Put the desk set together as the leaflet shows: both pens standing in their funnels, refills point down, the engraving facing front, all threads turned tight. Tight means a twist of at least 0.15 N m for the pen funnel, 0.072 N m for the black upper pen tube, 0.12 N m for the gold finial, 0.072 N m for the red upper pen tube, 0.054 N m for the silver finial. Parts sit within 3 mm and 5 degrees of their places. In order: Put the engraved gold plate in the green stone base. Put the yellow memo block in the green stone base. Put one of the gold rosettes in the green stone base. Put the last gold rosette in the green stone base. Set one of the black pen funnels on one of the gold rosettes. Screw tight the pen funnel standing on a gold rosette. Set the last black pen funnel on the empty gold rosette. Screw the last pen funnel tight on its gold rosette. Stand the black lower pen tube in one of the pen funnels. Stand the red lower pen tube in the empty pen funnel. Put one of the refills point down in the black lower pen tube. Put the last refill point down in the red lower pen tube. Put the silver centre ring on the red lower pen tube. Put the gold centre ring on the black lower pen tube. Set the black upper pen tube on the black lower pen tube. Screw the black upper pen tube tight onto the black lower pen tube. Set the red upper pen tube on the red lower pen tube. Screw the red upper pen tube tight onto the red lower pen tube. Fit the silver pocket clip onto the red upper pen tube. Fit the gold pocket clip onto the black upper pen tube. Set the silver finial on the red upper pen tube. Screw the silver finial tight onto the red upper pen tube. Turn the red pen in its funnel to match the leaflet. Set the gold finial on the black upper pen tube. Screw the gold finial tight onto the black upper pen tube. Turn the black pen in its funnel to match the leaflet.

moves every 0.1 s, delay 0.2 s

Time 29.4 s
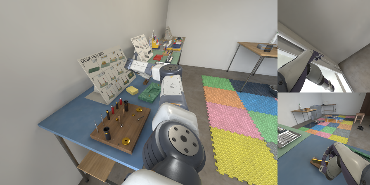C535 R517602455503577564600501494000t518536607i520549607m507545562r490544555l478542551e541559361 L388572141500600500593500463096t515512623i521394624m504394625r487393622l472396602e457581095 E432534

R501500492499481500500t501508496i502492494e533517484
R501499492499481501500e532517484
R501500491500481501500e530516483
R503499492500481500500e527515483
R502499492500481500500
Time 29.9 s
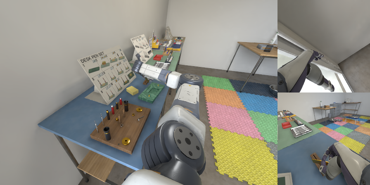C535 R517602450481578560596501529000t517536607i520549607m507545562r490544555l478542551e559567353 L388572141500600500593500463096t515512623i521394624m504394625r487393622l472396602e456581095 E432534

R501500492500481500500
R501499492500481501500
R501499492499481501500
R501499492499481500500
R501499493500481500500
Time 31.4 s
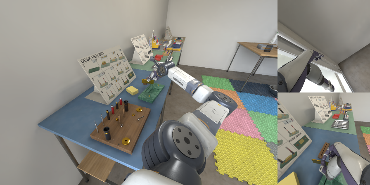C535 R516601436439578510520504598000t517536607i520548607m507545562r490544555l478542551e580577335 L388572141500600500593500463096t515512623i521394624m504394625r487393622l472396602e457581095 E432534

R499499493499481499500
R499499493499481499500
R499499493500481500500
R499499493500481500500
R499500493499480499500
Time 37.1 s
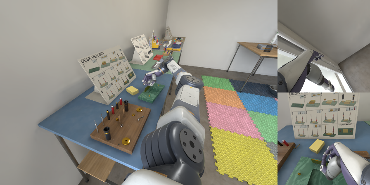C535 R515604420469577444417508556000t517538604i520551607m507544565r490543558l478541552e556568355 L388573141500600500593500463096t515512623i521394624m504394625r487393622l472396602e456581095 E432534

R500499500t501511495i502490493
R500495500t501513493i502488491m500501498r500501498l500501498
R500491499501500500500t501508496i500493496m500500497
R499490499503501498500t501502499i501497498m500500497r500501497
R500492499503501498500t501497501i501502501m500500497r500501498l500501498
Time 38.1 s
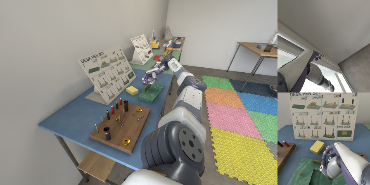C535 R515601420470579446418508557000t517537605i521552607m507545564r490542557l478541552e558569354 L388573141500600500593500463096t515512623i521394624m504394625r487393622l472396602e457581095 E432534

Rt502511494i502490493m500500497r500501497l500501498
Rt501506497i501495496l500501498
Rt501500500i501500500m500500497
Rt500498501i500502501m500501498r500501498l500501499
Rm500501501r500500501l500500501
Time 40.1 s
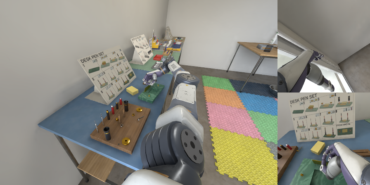C535 R515603420463570439418506557000t517539605i520550606m507544566r490542560l479541554e552566357 L388573141500600500593500463096t515512623i521394624m504394625r487393622l472396602e457581095 E432534

R499501500t500499500i500501501
Rm500501499l500501499
R499501501t500499500m500501502r500500501l500500501
R499501501m500500503r500499502l500500502
R499502500501499499500t501505497i501495496m500499504r500499503l501499503
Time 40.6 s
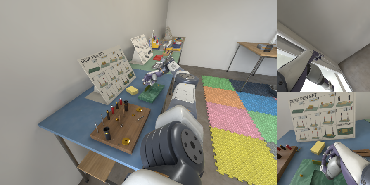C535 R514603420463570439418506557000t517539605i520551607m507544563r490543557l478541551e552566357 L388573141500600500593500463096t515512623i521394624m504394625r487393622l472396602e456581095 E432534

R501503499503500498500t502511494i502490493m500500502r500499501l501500501
R502503499505500497500t503513492i503488491m500501499r499500499l500500499
R502502500506500497500t502508496i502493496m500500497r499501497
R500503501506500496500t501503498i501497499m500500497l500501498
R500505500506500496500t500499500i500501501m500500497r500501498l500501498
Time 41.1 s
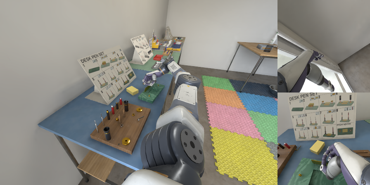C535 R515604420466574442418506556000t517539604i520550606m507545566r490542558l478541553e555568356 L388573141500600500593500463096t515512623i521394624m504394625r487393622l472396602e456581095 E432534

R500506499505500497500i500502501m500501499l500501499
R500501501500500500500m500500502r500500501l501499501
R500500501499500500500t500504499i501495497m500500504r500499503l501499503
Rt501510495i503490493m500499502r500499502l501499502
Rt502512493i503488492m500500499r500501500l500501500
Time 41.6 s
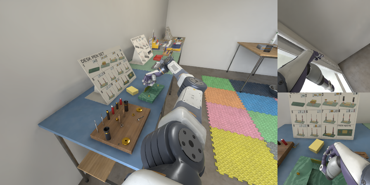C535 R514605421468579447418505557000t518538604i520552607m507545564r490543557l478541552e558569354 L388573141500600500593500463096t515512623i521394624m504394625r487393622l472396602e456581095 E432534

Rr500501498l500501498
Rt502511494i503490493m500501498
Rt502510494i503491493m500501498r500500498
Rt501506497i501495496m500500497r500501498l500501498
R501498499501500499500t500501499i501499499m500501497r500501498
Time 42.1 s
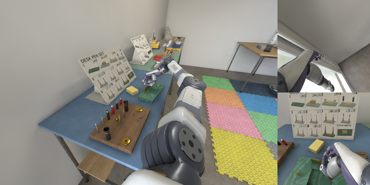C535 R515605420469579447418505557000t518540603i520550606m507545564r490543557l478542552e558569354 L388573141500600500593500463096t515512623i521394624m504394625r487393622l472396602e457581095 E432534

R501493499502501499500t500497501i501502501
R500490499m500500502r500499501l501499501
R500490498i500502501m500499504r500499503l501498503
R499493498501500500500t500502500i500497499m500498506r500498504l501498504
Rt501509496i501491495m500499504
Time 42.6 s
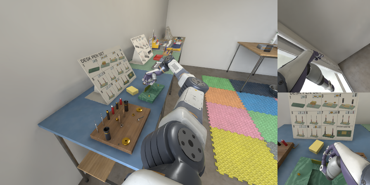C535 R515602420469580449418505558000t518537604i521552607m507545562r490543555l478542550e560570353 L388573141500600500593500463096t515512623i521394624m504394625r487393622l472396602e456581095 E432534

R500499500t500501502i499501501m499499510r500498509l500498507
Rt500501502
Rr500499506
Rt500502501
Rt500499500i500501500
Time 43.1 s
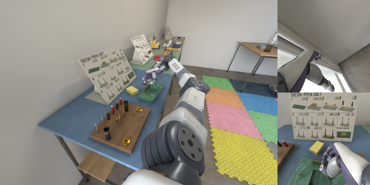C535 R515600420469581450418505558000t517539606i519553608m506543574r490540566l478539559e561570352 L388573141500600500593500463096t515512623i521394624m504394625r487393622l472396602e457581095 E432534

Rt501505496i501495496m500500498r500500498l501501499
Rt502511493i502490493m501500497r500500497l501500497
Rt502514491i502488491l501501497
Rt502511494i502491494m500500498r500500498
R500500500502499498500t501507495i501494496m500500498
R500500499507497496500t500498500i500504500m500500501r500500501l500500501
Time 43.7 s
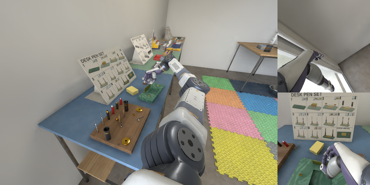C535 R515600420469581450418505558000t518541605i520552606m507543571r490540563l479540556e561570352 L388573141500600500593500463096t515512623i521394624m504394625r487393622l472396602e457581095 E432534

R500500499510497495500t500488501i499514502m500500502r500500502l500500502
R501500499510497495500t500485503i498517502
R501501499510496495500i498513502m500500502r500500502l500500502
R500501498511496495500t500495501
R500501498511496496500i500501500l500499501
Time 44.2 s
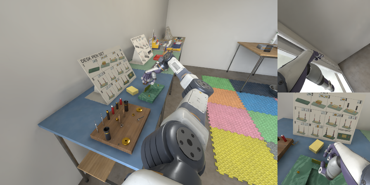C535 R515601420479590462415503553012t518528607i518567608m506543573r490540565l479540558e565571350 L388573141500600500593500463096t515512623i521394624m504394625r487393622l472396602e456581095 E432534

R501500499510497496500i500499500
R501500499507498497500
hold
Ri500499500
hold
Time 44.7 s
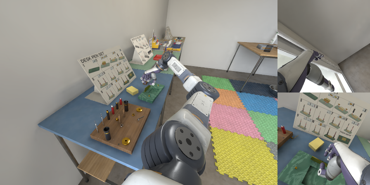C535 R516601420486596475413500549013t518527607i517567608m507543574r490540566l479539559e568572347 L388573141500600500593500463096t515512623i521394624m504394625r487393622l472396602e457581095 E432534

Rt500501500i500499500
Ri500499500
hold
R500505500
R500512500
R500515500501499500500
R500515500
R499510500
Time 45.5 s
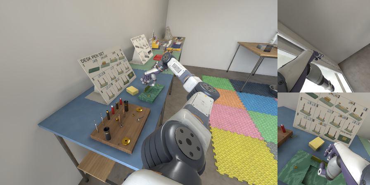C535 R516605420486596475413500549012t518528607i517566608m507543574r490540566l479539559e569573346 L388573141500600500593500463096t515512623i521394624m504394625r487393622l472396602e457581095 E432534

hold
hold
Rt500504500i501495500
hold
Rt500504500i501495500
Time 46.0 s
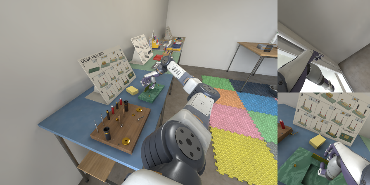C535 R515608420486596475413500549011t518529607i518565608m507543574r490540566l479539559e569574346 L388573141500600500593500463096t515512623i521394624m504394625r487393622l472396602e457581095 E432534

Ri500495500
Rt500502500i500495500
Rt500502500i500495500
Rt500503500i501495500
Rt500503500i501495500
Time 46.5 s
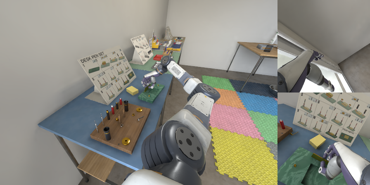C535 R515608420486596475413500549002t518534607i518557608m507543574r490540566l479539559e569574346 L388573141500600500593500463096t515512623i521394624m504394625r487393622l472396602e457581095 E432534

Rt500503500i501495500
Rt500503500
Rt500503500
Rt500502498i500497498
Rt501507494i502491494m500500498r500501498l500501498
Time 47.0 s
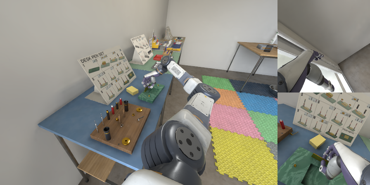C535 R515608420486596475413500549000t518537607i519552608m507543574r490540566l479539559e569574346 L388573141500600500593500463096t515512623i521394624m504394625r487393622l472396602e457581095 E432534

Rt502512491i503487490m500500497r500500497l501500497
Rt502514491i503487490m500500497
Rt501515492i503486490m500500497r500500497l501501498
R501498501m500500497r500500497l500500498
R501497501m500500497l500500498
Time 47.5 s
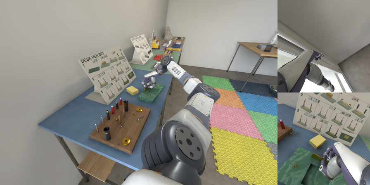C535 R515608420486596475413500549000t518538606i519551608m507543571r491540563l479539556e569574346 L388573141500600500593500463096t515512623i521394624m504394625r487393622l472396602e457581095 E432534

R501497501501500499500i503485489m500500497r500500497l500500498
R501498501502500499500
R501499501503500499500m500500497r499500497l500501498
R501500501503500499500
R501501501502500498500
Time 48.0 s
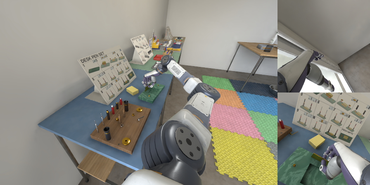C535 R516607420487597478413500549000t518538606i519551608m507543566r490540559l479540554e569573346 L388573141500600500593500463096t515512623i521394624m504394625r487393622l472396602e457581095 E432534

R500501500502500498500m500501498r500501499l500501498
R500502499504500498500
R500503499505500498500
R500503499503500498500m500501499r500502499
R499503499
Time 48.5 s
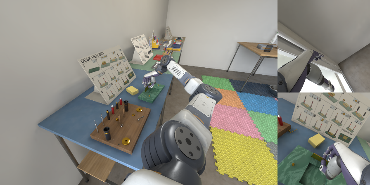C535 R516608421491598484413500549000t518538606i519551608m507544563r490541557l478541551e571574344 L388573141500600500593500463096t515512623i521394624m504394625r487393622l472396602e457581095 E432534

R499504499
R500503499
hold
hold
Rt501510494i502489492
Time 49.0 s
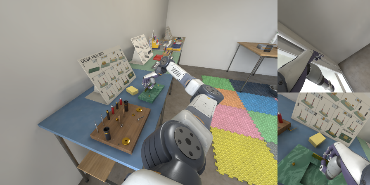C535 R516609420492599485413500549000t518538606i519551608m507545563r490542556l478541551e572574344 L388573141500600500593500463096t515512623i521394624m504394625r487393622l472396602e457581095 E432534

Rt500503498i500497498
Rt500499500i500501500
Rt500496500i500503500
Rt500494500i499507500m500500501
Rt499486502i498516500m500499505r500498503l501498502
Rt499491501i498513500m500499506r500498506l500498505
Rt500497500i499508500m499500506r500499505l500499504
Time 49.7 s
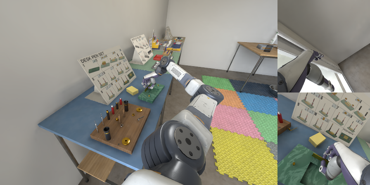C535 R516609420492598485413500549000t518535606i519554608m507545563r490542556l478541551e572574344 L388573141500600500593500463096t515512623i521394624m504394625r487393622l472396602e457581095 E432534

Ri500501500m499500506r500500503l500499503
Rm500499505r500500502
Rm500499504r500500502l500500502
Rr500500502l501500502
Rr500500502
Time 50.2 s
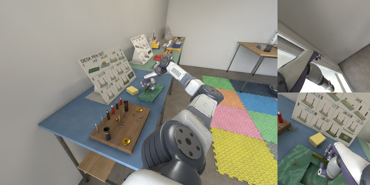C535 R516609420492598485413500549012t518528607i518566608m506544573r490540562l478539556e572574344 L388573141500600500593500463096t515512623i521394624m504394625r487393622l472396602e457581095 E432534

Rr500500502l501500502
Rr500500502
R500498500
R500488500l500500501
R500478501e497498502
R501470502e495496504
R501468503e493493507
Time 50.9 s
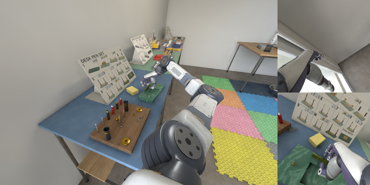C535 R516607420491598485413500549011t518528607i518566608m506543574r490540566l479539559e571574344 L388572141500600500593500463096t515512623i521394624m504394625r487393622l472396602e456581095 E432534

R501473502
R501479502
R501489501
hold
hold
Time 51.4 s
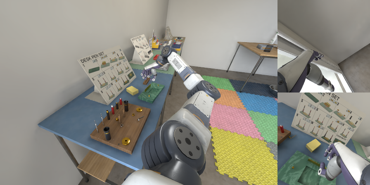C535 R517592422491598485413500549011t518528607i518566608m506543574r490541566l479539559e568571347 L388573141500600500593500463096t515512623i521394624m504394625r487393622l472396602e457581095 E432534

R499500500
R494496499
R482488496501499498500
R465478490501498496500
R447469482501497495500
R433463473502497494500
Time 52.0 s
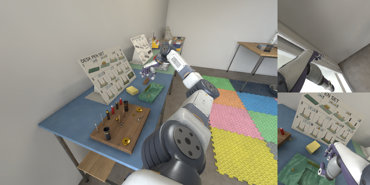C535 R511588420494599486412501548011t518528607i518566608m506543574r490541566l479539559e566568349 L388572141500600500593500463096t515512623i521394624m504394625r487393622l472396602e456581095 E432534

R422462461503496493500
R416465449503496493500
R414470436504497493500
R419478426505497495500
R427485419505497498500e456488515
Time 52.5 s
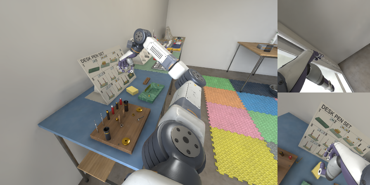C535 R472570400507599490410510543011t518528607i518566608m506543574r490541566l479539559e549559359 L388572141500600499593500463096t515512623i521394624m504394625r487393622l472396602e456581095 E432534

R437491415504497501500e454494512 Le500501500
R450497418503498503500e456501510
R463501425502498504500e460501506
R475503434501498505500e465502503
R483502446500499506500e472505502
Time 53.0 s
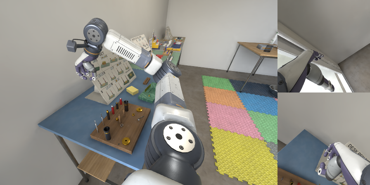C535 R439564356508600500408507539011t518528607i518566608m506543574r490541566l479539559e525556364 L388573141500600500593500463096t515512623i521394624m504394625r487393622l472396602e457581095 E432534

R490502462499499505500e481506501
R495502478
R498501491499500501500
R499499498
hold
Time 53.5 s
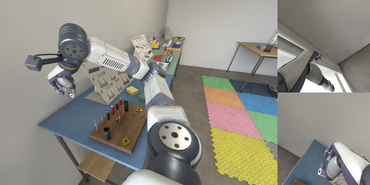C535 R432565334500600501407500537011t518528607i518566608m506543574r490541566l479539559e515557365 L388573141500600500593500463096t515512623i521394624m504394625r487393622l472396602e456581095 E432534

hold
hold
Re505495500
Re509490500
Re510485499
Re510485499
